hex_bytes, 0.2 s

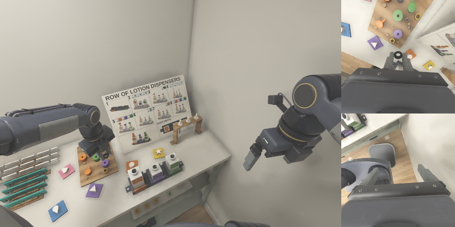R 261 385 214, 0 100 0, 99 0 17, 110. L -265 562 346, 0 100 0, 58 0 81, 23. Base. Camera 697, 0 69 72, 100 0 0

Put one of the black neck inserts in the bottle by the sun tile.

7FC8048008008008000005D584D753800800800E19800800800
